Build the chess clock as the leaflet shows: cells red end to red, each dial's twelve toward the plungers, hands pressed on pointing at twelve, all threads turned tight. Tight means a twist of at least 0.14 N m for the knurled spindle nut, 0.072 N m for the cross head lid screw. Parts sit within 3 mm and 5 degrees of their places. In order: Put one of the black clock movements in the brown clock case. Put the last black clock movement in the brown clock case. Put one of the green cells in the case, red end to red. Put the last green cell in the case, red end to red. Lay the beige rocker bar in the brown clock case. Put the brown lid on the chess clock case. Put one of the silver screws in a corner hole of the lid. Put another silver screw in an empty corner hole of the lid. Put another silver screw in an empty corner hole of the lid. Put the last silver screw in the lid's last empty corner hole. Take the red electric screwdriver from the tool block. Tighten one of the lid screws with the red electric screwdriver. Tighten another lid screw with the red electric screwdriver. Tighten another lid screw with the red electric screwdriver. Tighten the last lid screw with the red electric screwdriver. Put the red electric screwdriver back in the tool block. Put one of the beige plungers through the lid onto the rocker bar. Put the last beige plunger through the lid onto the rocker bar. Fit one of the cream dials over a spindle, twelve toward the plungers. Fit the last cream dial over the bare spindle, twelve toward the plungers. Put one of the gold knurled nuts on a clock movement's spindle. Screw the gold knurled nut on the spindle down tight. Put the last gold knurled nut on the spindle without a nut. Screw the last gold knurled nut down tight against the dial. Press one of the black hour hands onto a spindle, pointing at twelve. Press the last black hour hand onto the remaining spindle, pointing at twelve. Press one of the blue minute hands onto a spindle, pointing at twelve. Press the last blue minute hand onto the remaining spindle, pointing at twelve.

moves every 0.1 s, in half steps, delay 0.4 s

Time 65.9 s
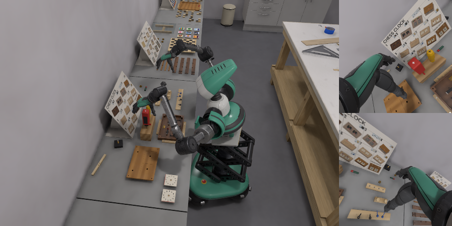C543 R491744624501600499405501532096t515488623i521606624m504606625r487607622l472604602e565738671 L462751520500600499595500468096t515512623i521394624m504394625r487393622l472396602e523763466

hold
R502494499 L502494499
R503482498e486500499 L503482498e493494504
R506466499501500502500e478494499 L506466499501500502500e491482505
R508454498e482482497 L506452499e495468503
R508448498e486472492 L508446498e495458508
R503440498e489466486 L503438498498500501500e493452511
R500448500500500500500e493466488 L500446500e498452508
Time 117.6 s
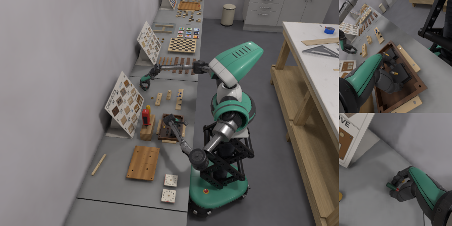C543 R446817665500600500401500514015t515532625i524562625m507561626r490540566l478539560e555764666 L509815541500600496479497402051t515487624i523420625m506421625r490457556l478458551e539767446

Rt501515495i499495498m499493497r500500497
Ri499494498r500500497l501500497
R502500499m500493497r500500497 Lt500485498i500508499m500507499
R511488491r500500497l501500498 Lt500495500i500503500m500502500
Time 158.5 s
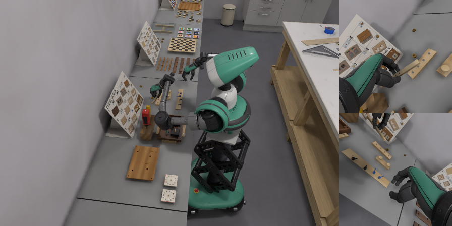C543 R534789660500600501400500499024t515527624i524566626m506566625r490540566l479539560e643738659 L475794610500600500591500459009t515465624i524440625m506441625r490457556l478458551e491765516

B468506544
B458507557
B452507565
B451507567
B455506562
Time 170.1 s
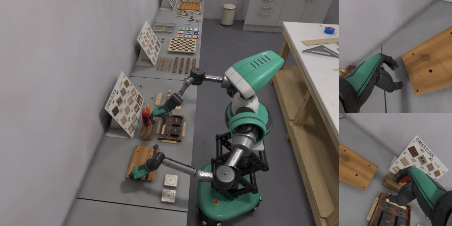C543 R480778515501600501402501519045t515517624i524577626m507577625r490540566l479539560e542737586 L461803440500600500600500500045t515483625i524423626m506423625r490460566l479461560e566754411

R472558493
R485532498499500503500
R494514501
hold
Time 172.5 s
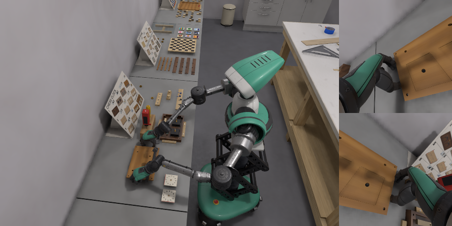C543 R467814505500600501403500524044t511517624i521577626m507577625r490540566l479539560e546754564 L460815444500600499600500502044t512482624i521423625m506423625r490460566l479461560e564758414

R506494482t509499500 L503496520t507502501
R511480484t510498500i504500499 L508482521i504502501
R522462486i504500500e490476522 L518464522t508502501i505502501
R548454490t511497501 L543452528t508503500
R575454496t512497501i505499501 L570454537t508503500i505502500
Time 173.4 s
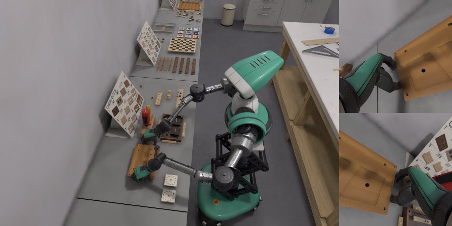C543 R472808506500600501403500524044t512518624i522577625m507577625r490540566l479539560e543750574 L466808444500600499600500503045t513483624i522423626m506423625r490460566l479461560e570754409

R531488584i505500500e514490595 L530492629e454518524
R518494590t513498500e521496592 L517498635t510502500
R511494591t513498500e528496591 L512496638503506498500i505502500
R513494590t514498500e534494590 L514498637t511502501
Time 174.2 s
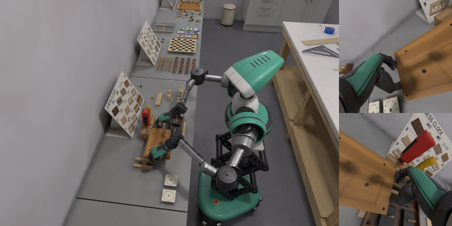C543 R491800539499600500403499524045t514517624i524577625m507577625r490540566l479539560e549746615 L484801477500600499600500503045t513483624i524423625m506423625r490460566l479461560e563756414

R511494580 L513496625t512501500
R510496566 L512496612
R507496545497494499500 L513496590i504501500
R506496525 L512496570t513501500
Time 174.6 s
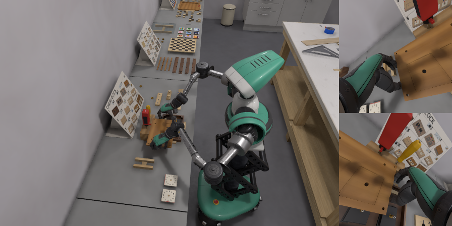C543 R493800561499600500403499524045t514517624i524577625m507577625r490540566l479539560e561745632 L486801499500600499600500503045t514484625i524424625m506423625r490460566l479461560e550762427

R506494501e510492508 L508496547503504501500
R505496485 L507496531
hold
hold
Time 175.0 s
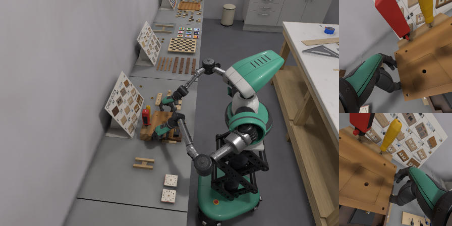C543 R494800578500600500403500524045t515517624i524577625m507577625r490540566l479539560e571745641 L487801516500600499600500503045t514483624i524423625m506423625r490460566l479461560e543765438

Rt514497501 Lt514501500
hold
Li504501501
R501494476498496501500
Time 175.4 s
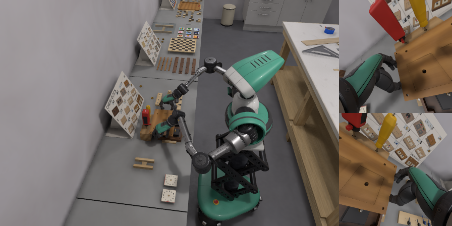C543 R495800580500600500403500524045t515517624i524577625m507577625r490540566l479539560e572744642 L487801518501600499600500503045t514483624i524423625m506423625r490460566l479461560e543765439

Li503501500
R503494477t513498499 L509496523t515501499
R519496481 L523496526
R538498486 L543498532
R559500492 L565500537501504502500e495504510
R570504495494494501500 L576504540e494506513
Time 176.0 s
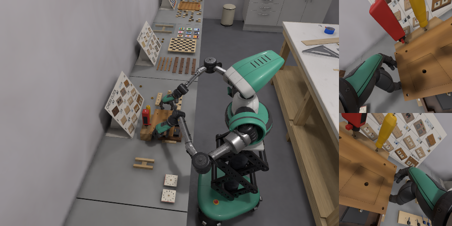C543 R495800580500600501403500524045t515517625i524577625m507577625r490540566l479539560e572744642 L487801518500600499600500503045t514483624i524423626m506423625r490460566l479461560e543765439

R558518491 L561516535t516502500
R533532485i503499501 L537530529
R512532478 L516532523
R504522476 L508524521
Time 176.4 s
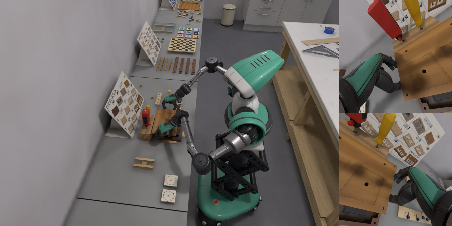C543 R503800582500600501403500524045t515517624i524577625m507577625r490540566l479539560e579745647 L496802520499600498600501503045t514483624i524423626m506423625r490460566l479461560e543766439

R503512477t514497500i504499500 L506512522t517501500
R503510477i504499499 L506508522i503500499
R503506477 L506504522
Ri504500499 Lt517501500
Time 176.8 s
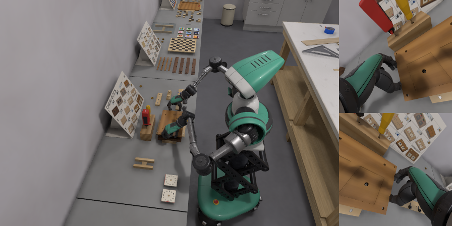C543 R508807584500600500403500523045t515517624i523577626m507577625r490540566l479539560e582747648 L501808522500600498600500503045t514484624i524424626m506423625r490460566l479461560e544769439

hold
Lt518501500
Rt514498500 Li504501500
hold
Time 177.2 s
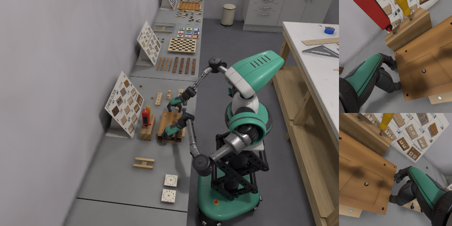C543 R508809584500600500403500523045t515516624i523576625m507577625r490540566l479539560e582748648 L502810522500600498600500502045t514483624i524423625m506423625r490460566l479461560e545770439

hold
R503500477 L506498522
R503504477 L506504522
R504508476 L506506522t518501499i504501501
R504508476i504500501 L505508520
R503508475 L505508520
R501508476t513498499 L505508520i503501500
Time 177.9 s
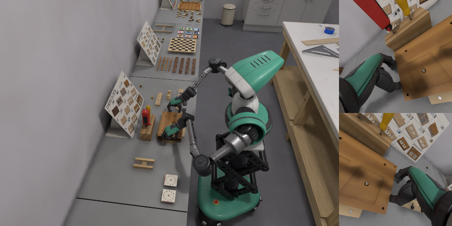C543 R508809584500600500403500523045t515517624i523577625m507577625r490540566l479539560e582748648 L502810522500600498600500502045t515483625i524423625m506423625r490460566l479461560e545770439

hold
R503500477i505499500
R503498482t513497500e493494497 L508498516i503500500
R504496488 L506498510
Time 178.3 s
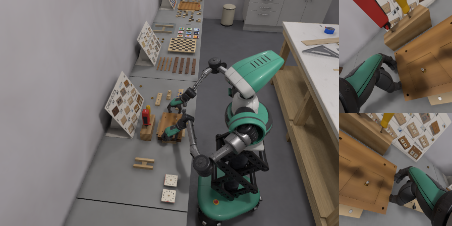C543 R509812584500600500403500523045t515517624i524577626m507577625r490540566l479539560e582749648 L502813522500600498600500502045t515483624i524423626m506423625r490460566l479461560e545771439

R506496494i504499499 L505498504502502499500t517501500
R506498499t511498500i503499499 L503498498t515501500
R504498502t509498500 L502498496i501500499
R503496505t507498501 L500498493t511500499
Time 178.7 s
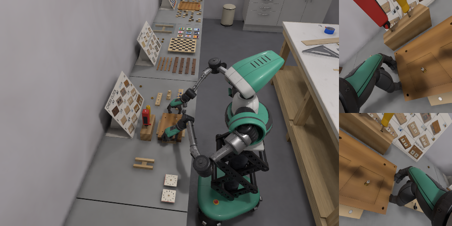C543 R509812584499600499403499523045t517517624i525577626m507577625r490540566l479539560e582748648 L502813521500600498600500502045t516483624i525423626m506423625r490460566l479461560e546771438

R503496505t504499501i499500500 Lt508500499i498500500
Rt502499500 Li497500500
Rt501499500i497501500 Li498500500
Rt499500500 Lt503500500
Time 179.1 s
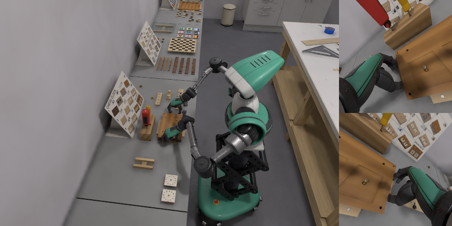C543 R509812586499600499402500521046t522516624i527576625m507577625r490540566l479539560e584748649 L502813520500600499600500501046t522484625i527424625m506423625r490460566l479461560e547770436

Rt498500500i498500500 Lt502500500
Rt497500500 L501498502t500500501
R500500500t496501500 Lt499500500
Rt496501500 Lt497500500
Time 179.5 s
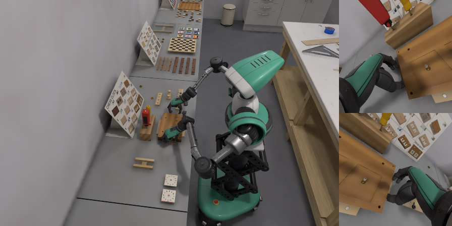C543 R509812586499600498402500521047t522515625i525577625m507577625r490540566l479539560e585748650 L502813519500600499600500501045t525484624i524424625m506423625r490460566l479461560e547770436

Rt496501500 Lt496500500
Lt494500500
R500484500 Lt494500500
R500466500
R500456500
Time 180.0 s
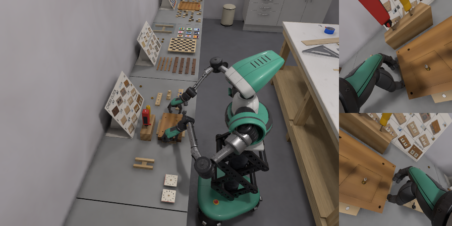C543 R509812586499600498402500521045t517516625i524576625m507577625r490540566l479539560e585748650 L502813520500600499600500501045t522483625i524424625m506423625r490460566l479461560e547770436

R502460499
R502474499
hold
R500498500
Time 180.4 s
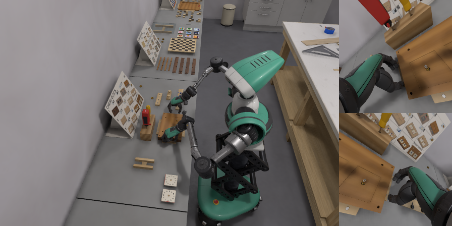C543 R509808586499600498402500521045t515516625i524576625m507577625r490540566l479539560e585747650 L502813520500600499600500501045t516483625i524424625m506423625r490460566l479461560e547770436

hold
hold
Rt500498500i499503501m500498499
Rt500491501i497512502m499484490
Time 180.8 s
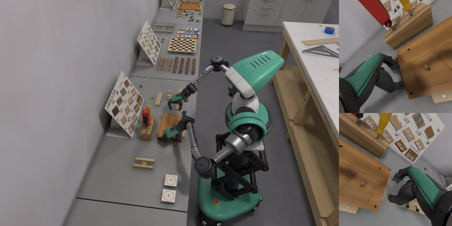C543 R509803586499600498402500521045t515516625i524576625m507577625r490540566l479539560e586746650 L502813520500600499600500501045t516483625i524424625m506423625r490460566l479461560e547770436

Rt500480500i495518501m498474475
Rt500476498i494522498m500473459
Rt500481497i494517497m502484465
Rm501494480
Rm500498493
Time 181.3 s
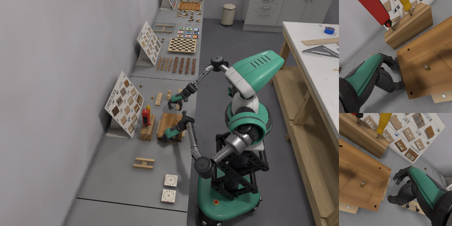C543 R509803586499600498402500521056t515502626i520592627m504554606r490540566l479539560e586746650 L502813520500600499600500501045t516483625i524424625m506423625r490460566l479461560e547770436

Rm500500495
hold
hold
hold
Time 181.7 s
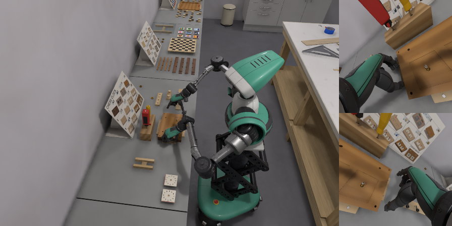C543 R509803586499600498402500521071t515488623i515605624m506543578r490540566l479539560e586746650 L502813520500600499600500501045t516483625i524424625m506423625r490460566l479461560e547770436

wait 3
R481502519500492500500t500506502i500494502 L500476500
R457506538502480499500t500513502i500488502 L501452494
R437510558502458499500t500515500i500485500 L500442462e509466464
R427512568502438499500t500512497i500489496 L501450425500502500500t499503500i500497500m500497500
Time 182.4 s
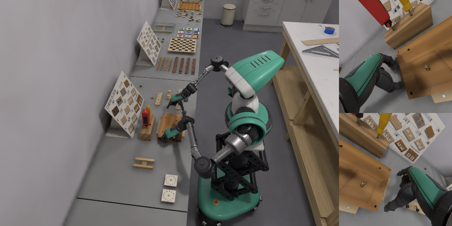C543 R509803586500600498402500521071t515488623i515605624m506544574r490540566l479539560e586746650 L502813519500600499600500501045t516483625i524424625m506423625r490460566l479461560e547770436

R428508570500432500500t500509492i500491489 L500466401t499508500i500491500m500492500
R434506564500434500500t501511485i501489484 L501482394500504500500t500513500i500486500m500487500
R433508562501436502500t501509486i501490487 L500492390500504500500t500516500i500484500m500485500
R428512565501438502500t501510490i501490493 L499494383502506499500m500489500
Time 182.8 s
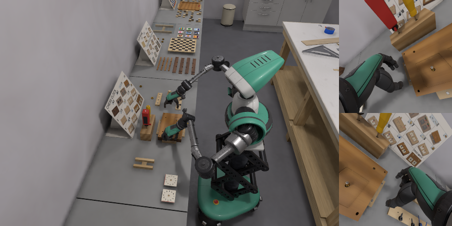C543 R498805596501600499400501494047t515504623i515589624m506544574r490540566l479539560e588745651 L502803512500600499600500501046t515484625i524423625m506422625r490460566l479461560e549765429

R429514564499446503500t501511496i501490498e440514467 L499496376501506497500
R444514551499466503500t501510499i501489500 L497498368500506500500
R463512535t501509500i501495500 L498500363500506500500
R484508517501496502500i501496500 L500500362502506499500
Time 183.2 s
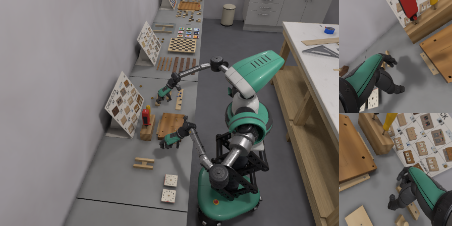C543 R484807609502600500413502450028t516517608i516575608m506544574r490540566l479539560e582747648 L501801489500600500600500498080t515501625i524405625m506406625r490460566l479461560e566756412

Rt500499500i500499500 L500500362502506499500
Rt499496499i500495499m500500499r500500499l500500499 L500504362500506500500e579448491
Rt500499499i500499500m500500499r499500500l500501500 L499506365501506502500e564462498
R498500501m500500501r500500501 L498506374
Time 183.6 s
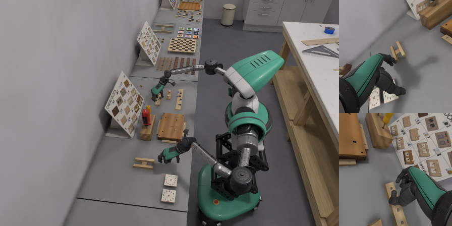C543 R475810617501600500422500437011t517528607i518566608m506544574r490540566l479539560e574749643 L501801461500600500600500493083t515503625i524404625m506404625r490460566l479461560e588742401

Rt500504499i500498499m500500499r500500499l500500499 L499508391500502500500
Rt500502500i499500500m500500501r501500500l500499500 L500510420
Ri500498500r500500499 L499508449
Ri500501501m500500501r500500501 L500504477
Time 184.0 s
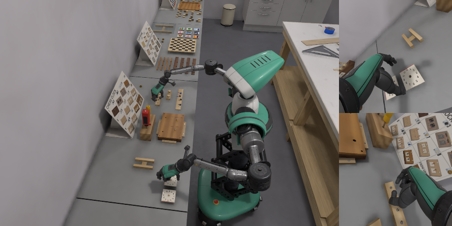C543 R475810617500600500422500437012t517527606i518564608m506543574r490540566l479539560e574749643 L500802434500600500599500489083t515503625i524404625m506404625r490460566l479461560e602733400

Rt500501500 L500502493
Ri500501500
hold
hold
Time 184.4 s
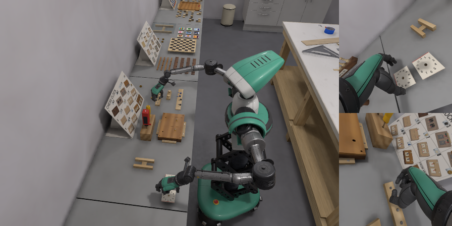C543 R475810617500600500422500437009t517530606i518563608m506543574r490540566l479538560e574749643 L500804421500600500599500488083t515503625i524404625m506404625r490460566l479461560e604732401

R497514499500502500500
R493530497
R493536497
R496530498
R500518500
hold
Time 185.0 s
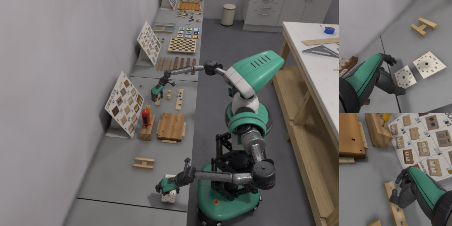C543 R474814617500600500422500438008t517530606i518564608m506543574r490540566l479538560e573751643 L500804421500600500599500488083t515503625i524404625m506404625r490460566l479461560e604732401

hold
hold
R500500500
hold
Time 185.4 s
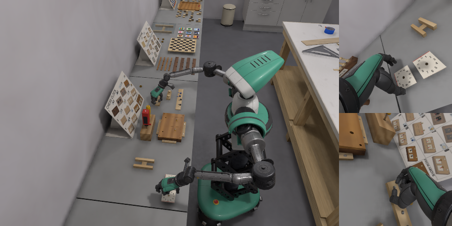C543 R474817617500600500422500438008t517530606i518564608m506543574r490540566l479538560e572752642 L500804421500600500599500488083t515503625i524404625m506404625r490460566l479461560e604732401

R500502500
hold
R500502500
R500502500t500504500i500495500
R500502500500502500500
Rt500504500i500495500
R501502502500500500500i500495500
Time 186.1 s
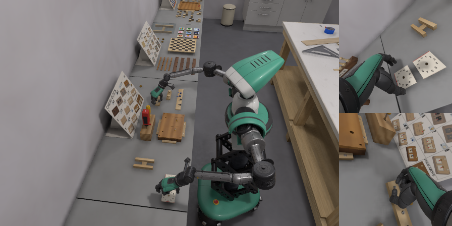C543 R474817617500600500422500438008t517530606i518563608m506543574r490540566l479538560e572753642 L500804421500600500599500488083t515503625i524404625m506404625r490460566l479461560e604732401

R501502502500498500500t500502500
Rt500502500i500495500
Rt500503500i500495500
Rt500499500i500499500
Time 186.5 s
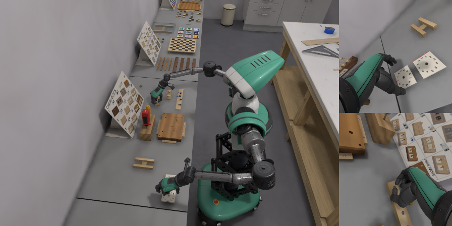C543 R473817617500600500421500438000t517535606i518557608m506543574r490540566l479538560e572753642 L500804421500600500599500488083t515503625i524404625m506404625r490460566l479461560e604732401

Rt501500499i501499499m500500498r500500498l500501498
Rm500500497r500500497l501501498
Rt500503499i500498499m500500497r500500497l501500497
R502494499m500500497r500500497l500500498
R502478499m500500497r500501498l500501498
R500462500
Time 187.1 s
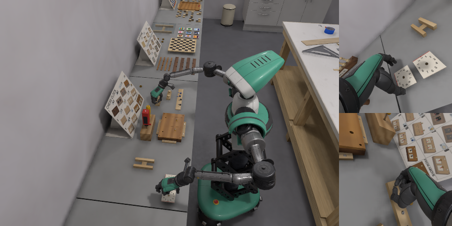C543 R473818617500600500422500438000t518535606i519555607m506543572r490540564l479539558e572753642 L500804421500600500599500488083t515503625i524404625m506404625r490460566l479461560e604732401

R498454501r500501499
R512460485
R537470461
R553478430
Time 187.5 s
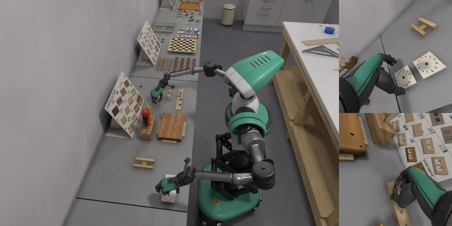C543 R474814617500600500422500438000t517536606i519555608m506543569r490541562l479540556e573751642 L500804421500600500599500488083t515503625i524404625m506404625r490460566l479461560e604732401

R556482400e525480518
R550486378
R539490368
R530494365
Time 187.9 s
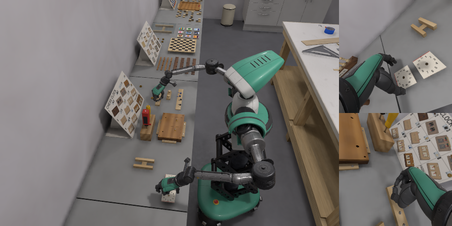C543 R480807609500600500422500438000t517536606i519555608m506543569r490541561l479540555e578748646 L500804421500600500599500488083t515503625i524404625m506404625r490460566l479461560e604732401

R522496364e457494472
R517498363e445496461
R510500363500498500500e435496448
R503504362e430500435
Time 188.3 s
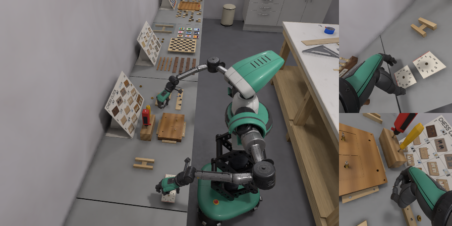C543 R489805583500600500422500438000t517536606i519555608m506543569r490541561l479540555e576746645 L500804421500600500599500488083t515503625i524404625m506404625r490460566l479461560e604732401

R494506363e426504421
R483508369e432508415
R474510385e438510411
R468508409e455508422
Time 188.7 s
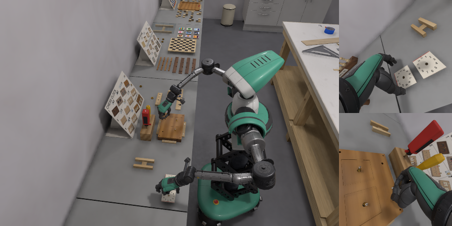C543 R491805551501600501422501437000t517536606i519555608m506543569r490541561l479540555e563745635 L500804421500600500599500488083t515503625i524404625m506404625r490460566l479461560e604732401

R466508441
R474506469
R487504489
hold
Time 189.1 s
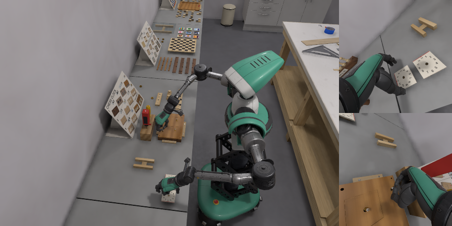C543 R486808529501600501422502437000t517536606i519555608m506543569r490541561l479540555e550747617 L500804421500600500599500488083t515503625i524404625m506404625r490460566l479461560e604732401

hold
hold
hold
hold
